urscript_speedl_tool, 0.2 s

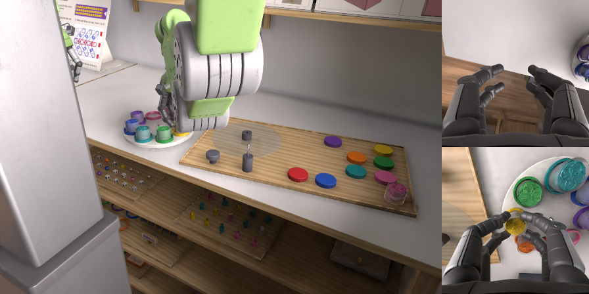R -112 430 850, 0 100 0, -91 0 40, 15, tips 19 -15 146, 18 16 146, -18 17 146, -18 -17 146. L -463 342 950, 0 100 0, 96 0 -29, 40, tips 18 28 147, 18 -28 147, -18 -28 146, -18 28 147. Base. Camera 1277, 0 52 86, 100 -1 0

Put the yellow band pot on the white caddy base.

speedl(in_tool([0.001, 0.001, 0.022, 0.00, 0.00, 0.00]), a=5) # right
rq_move(254) # right
set_thumb([0.000, 0.000, 0.000]) # right
set_index([0.005, 0.000, 0.001]) # right
set_middle([0.005, -0.003, -0.004]) # right
set_ring([0.005, 0.002, -0.005]) # right
speedl(in_tool([0.000, 0.000, 0.000, 0.00, 0.00, 0.00]), a=5) # left
rq_move(174) # left
set_thumb([0.000, 0.000, 0.000]) # left
set_index([0.000, 0.000, 0.000]) # left
set_middle([0.000, 0.000, 0.000]) # left
set_ring([0.000, 0.000, 0.000]) # left
set_base([0.000, 0.000, 0.00])
